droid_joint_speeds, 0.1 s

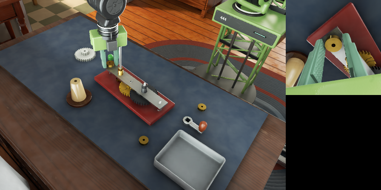R joints 7 44 95 0 41 -74, 906 -109 67, 0 0 -100, -92 40 0, 33. Torso joints 583. Camera 1302 413 606, -51 -46 -73, -71 71 5

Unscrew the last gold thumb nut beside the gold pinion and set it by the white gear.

[0.00, 0.00, 0.00, -0.01, -0.01, 1.52, 0.69, 0.000]
